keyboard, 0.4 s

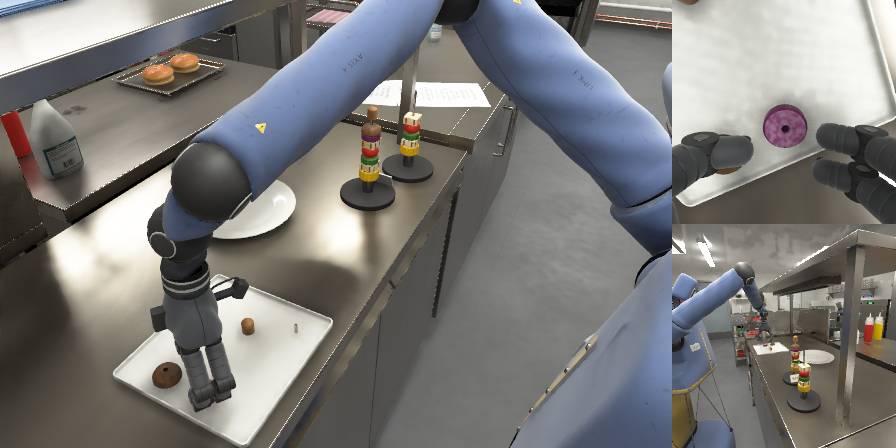R -199 635 472, -5 100 -7, 53 -3 -85, 46, tips 0 -35 159, 15 34 160, -15 34 160. Base. Camera 1552, 1 59 81, 100 -1 0

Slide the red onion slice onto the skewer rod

> d1 f1 w2
